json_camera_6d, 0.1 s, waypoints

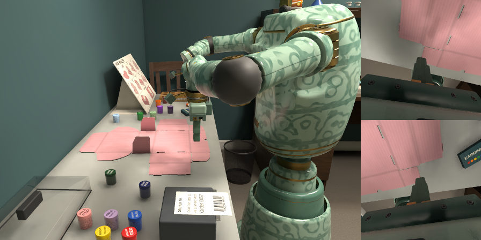R 50 -65 1179, 2 94 33, 0 -33 94, 0. L 52 55 844, 2 94 33, 0 -33 94, 0. Base. Camera 1207, -1 -94 -33
{"right": {"position": [0.050, -0.065, 1.179], "rotation": [-1.000, 0.022, 0.009, 0.002, -0.334, 0.943], "gripper": 0.000}, "left": {"position": [0.052, 0.055, 0.844], "rotation": [-1.000, 0.015, 0.002, -0.003, -0.331, 0.944], "gripper": 0.000}, "base": [0.000, 0.000, 0.000]}

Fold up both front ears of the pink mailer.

{"right": {"position": [0.052, -0.056, 1.183], "rotation": [-1.000, 0.022, 0.010, 0.002, -0.334, 0.943], "gripper": 0.000}, "left": {"position": [0.053, 0.063, 0.852], "rotation": [-1.000, 0.020, 0.004, -0.003, -0.336, 0.942], "gripper": 0.000}, "base": [0.000, -0.001, 0.000]}
